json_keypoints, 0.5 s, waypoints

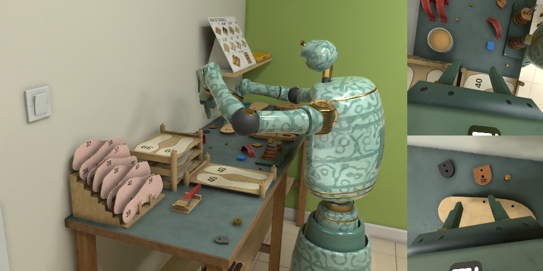R 650 -314 55, 39 17 -90, 38 -92 -1, 57. L 500 212 215, 0 -44 -90, -100 1 0, 65. Base. Camera -78 1748 645, 37 -88 -30, -92 -39 2
{"right": {"points": [602.4, -334.6, 163.3, 635.0, -278.5, 55.3, 664.4, -349.6, 54.6]}, "left": {"points": [500.2, 264.6, 323.4, 457.5, 212.6, 215.3, 542.3, 211.8, 215.5]}, "base": [0.0, 0.0, 0.000]}

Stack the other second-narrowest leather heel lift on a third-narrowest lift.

{"right": {"points": [657.8, -326.2, 148.0, 691.8, -270.8, 40.0, 720.5, -342.2, 39.9]}, "left": {"points": [500.6, 265.0, 323.6, 456.7, 213.3, 215.9, 541.4, 212.3, 215.2]}, "base": [0.1, 0.1, 0.000]}
